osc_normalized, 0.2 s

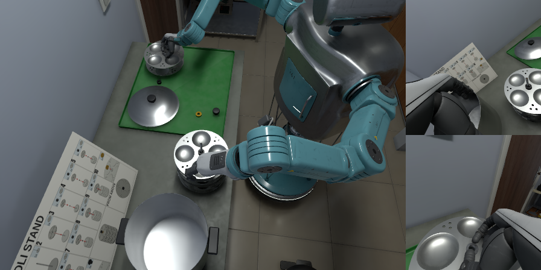R 554 -451 92, 55 1 -84, 2 -100 0, 7, tips 18 31 106, 18 62 108, 6 45 65. L 603 301 369, -14 -3 -99, -88 45 11, 96, tips 15 12 123, 21 -106 124, 4 -106 125. Base. Camera 717 536 989, -17 -49 -86, -93 36 -2

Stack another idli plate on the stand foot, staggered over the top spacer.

[0.015, 0.268, 0.103, -0.001, -0.002, 0.185, 1.00, 0.001, 0.006, 0.002, 0.002, -0.006, -0.001, 0.000, 0.005, -0.008, 0.000, 0.000, 0.000, 0.000, 0.000, 0.000, -1.00, 0.000, 0.000, 0.000, 0.000, 0.000, 0.000, 0.000, 0.000, 0.000, 0.000, 0.000, 0.000]
